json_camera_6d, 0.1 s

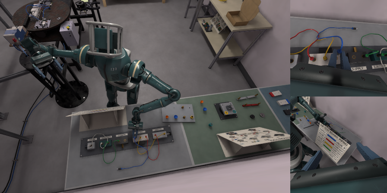R -601 -159 913, 55 80 23, -50 54 -68, 110. L -81 314 1107, -8 96 27, -100 -9 2, 12. Base. Camera 2099, 3 -48 -88
{"right": {"position": [-0.601, -0.159, 0.913], "rotation": [0.669, -0.259, -0.696, -0.499, 0.538, -0.680], "gripper": 0.110}, "left": {"position": [-0.081, 0.314, 1.107], "rotation": [-0.046, 0.270, -0.962, -0.996, -0.092, 0.022], "gripper": 0.012}, "base": [0.000, 0.000, 0.000]}

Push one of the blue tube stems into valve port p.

{"right": {"position": [-0.601, -0.159, 0.913], "rotation": [0.669, -0.259, -0.696, -0.499, 0.538, -0.680], "gripper": 0.110}, "left": {"position": [-0.080, 0.314, 1.106], "rotation": [-0.046, 0.270, -0.962, -0.996, -0.091, 0.022], "gripper": 0.000}, "base": [0.000, 0.000, 0.000]}
